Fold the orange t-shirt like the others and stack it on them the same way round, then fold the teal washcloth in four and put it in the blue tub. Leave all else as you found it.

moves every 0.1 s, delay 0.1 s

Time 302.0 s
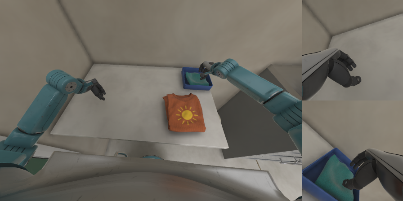C556 R582614379502597525508475596047t515516625i521578625m504578626e607567276 L430616334530595493534482408030t515476624i521431625m504431625e388591256 E505556

R502485495501500500500
R502485496t500499500e508491496
R502487496t500499500
R502488496501500500500
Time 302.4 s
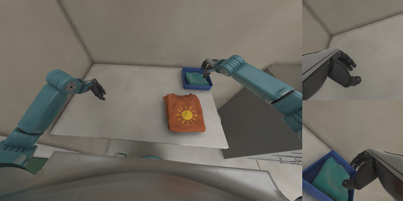C556 R583609377503596526508474596048t515515625i521579625m504579626e610565274 L430616335530595493534482408030t515476624i521431625m504431625e388591256 E505556

R502490496
R502492496
hold
hold
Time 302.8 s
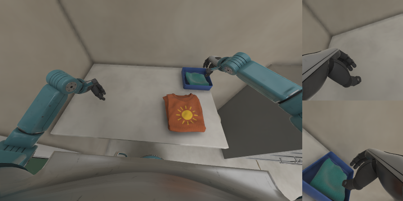C556 R584605376503596527508473596049t515515625i521579625m504579626e612563273 L430616335530595493534482408030t515476624i521431625m504431625e388591256 E505556

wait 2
R501495499t500498500i500502500m500502500 L501497500501501501500t500502500i500498500m500498500
R502490498i500503500 L502494501t500503500i500497500m500497500
R504486497t500497500i500503500m500503500 L503492501501501501500t500504500i500497500m500496500
R505485496 L504491501501502502500
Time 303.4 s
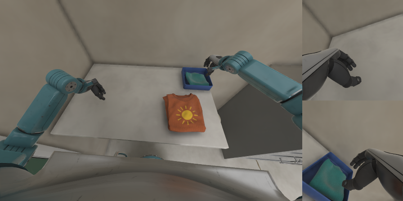C556 R584602375502596527508473596052t515513625i521581625m504581626e613561272 L430614335529595494534484407034t515478624i521428625m504429625e388591257 E505556

R505483495t500496500i500503500m500504500 L505490501502502502500t500504500i500496500m500496500
R505482493t500498500i500502500m500502500 L506490501502502502500t501502500i500498500m500498500
R507482492t500495500i500505500m500505500 L506489501502503502500t501506500i500494500m500494500
R507482491t500498500i500502500m500502500 L506488501502503502500t500502500i500498500m500498500
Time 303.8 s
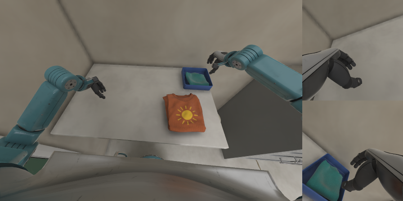C556 R587595372503596527508473596058t515510625i521584625m504584626e616558270 L433610335526596495531487406041t515481624i521425626m504425625e389590260 E505556

R508483490t500494500i500505500m500505500 L506487501502503502500t500507500i500493500m500493500
R508484489t500497500i500502500m500502500 L507487501501503502500t500502500i500498500m500498500
R509485488t500495500i500505500m500505500 L507486501502503503500t500507500i500493500m500493500
R509485487t500498500i500503500m500502500 L507486501502503503500t500502500i500499500m500499500
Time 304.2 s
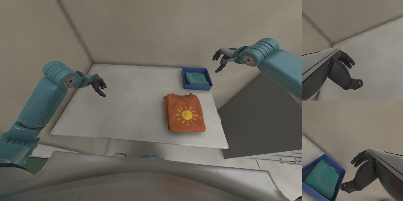C556 R590587368502596527508472596068t515505625i521588625m504588626e620555266 L435604336523597497527490404052t515486624i521420626m504419625e389589264 E505556

R509486486t500495500i500505500m500505500 L506487501502503502500t500507500i500494500m500494500
R509487484t500497500i500503500m500503500 L506487502502502502500t500502500i500498500m500498500
R510488483t500495500i500504500m500505500 L506487502502502502500t500507500i500493500m500493500
R510489483 L506487501502503503500t500502500i500498500m501498500
